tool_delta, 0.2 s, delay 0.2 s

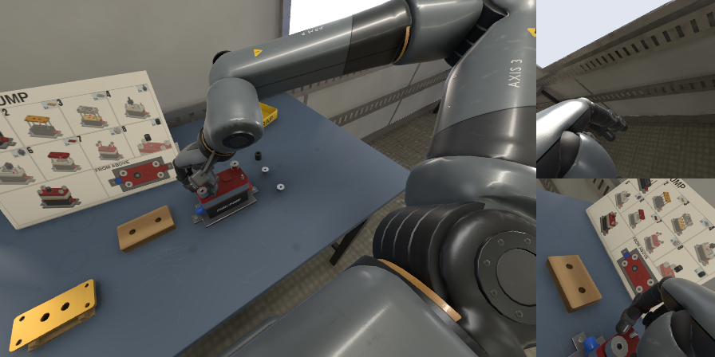R -144 344 280, 1 100 0, -88 1 47, 16, tips 17 24 123, 26 70 125, 6 43 70, -13 41 61. L -620 274 -150, -1 100 0, 97 1 -23, 96, tips 17 13 122, 29 -106 123, 6 -107 125, -18 -107 121. Base. Camera 1285, 0 74 67, 100 0 0

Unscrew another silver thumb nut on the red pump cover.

R500497488500500586499t500500500i500499500m500501504r500499505 L500500500 B500500500
